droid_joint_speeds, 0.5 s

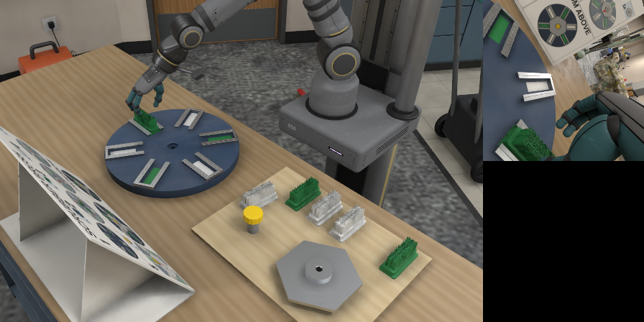R joints 37 18 14 100 -13 22 -15, 528 -225 92, -2 -29 -96, 100 -10 1, 37, tips 13 13 104, 18 63 105, 3 62 105. Torso joints 490. Base. Camera 1036 654 726, -53 -56 -63, -73 69 0

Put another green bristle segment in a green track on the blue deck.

[-0.76, -0.23, -0.28, 0.20, -0.62, 0.38, 1.63, 0.52, -0.002, 0.001, -0.001, 0.000, 0.000, 0.000, 0.000, 0.000, 0.000, 0.000, 0.000, 0.000, 0.000]
